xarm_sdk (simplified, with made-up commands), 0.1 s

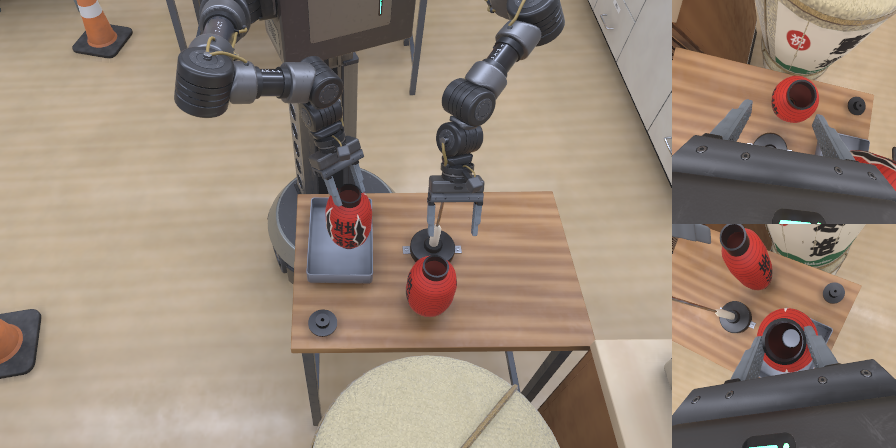R 500 -152 1009, 47 13 -88, 26 -97 0, 55. L 671 28 997, 49 -19 -85, -36 -93 0, 85. Base. Camera 1258 -458 2032, -55 20 -81, 36 93 -1
right.set_servo_cartesian([500.2, -152.0, 1009.4, -179.9, -28.9, 15.0])
right.set_gripper_position(428)
left.set_servo_cartesian([670.7, 28.0, 996.8, 179.9, -31.9, -20.9])
left.set_gripper_position(656)
base.move(0.0, 0.0, 0.0)

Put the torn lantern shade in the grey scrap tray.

right.set_servo_cartesian([496.9, -160.3, 957.8, -179.8, -28.8, 13.1])
right.set_gripper_position(419)
left.set_servo_cartesian([688.4, -9.0, 979.7, 179.8, -33.2, -23.4])
